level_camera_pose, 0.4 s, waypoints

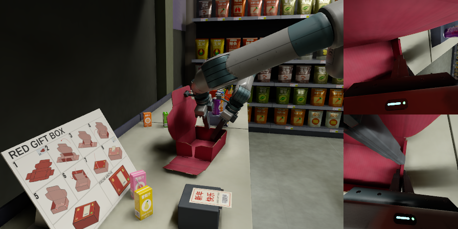R 212 465 1259, -44 87 21, 44 0 90, 9. L 179 413 1265, 21 88 43, 38 -48 79, 0. Base. Camera 499, 0 27 96, 100 1 0
R553616565456587521544500590009 L545603566521588543538452579000 B500500500

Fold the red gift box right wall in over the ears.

R553620565457588521544500590000 L544605566520589540539455580000
